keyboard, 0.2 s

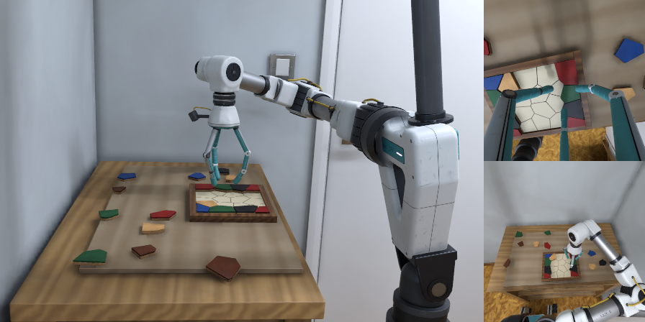R -34 416 1399, 1 100 -3, 59 1 81, 54, tips 0 -33 200, 29 16 199, -30 17 200. Base. Camera 476, 1 25 97, 100 -4 0

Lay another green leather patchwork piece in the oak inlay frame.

> a8 r1 s46 k3 l2 x1
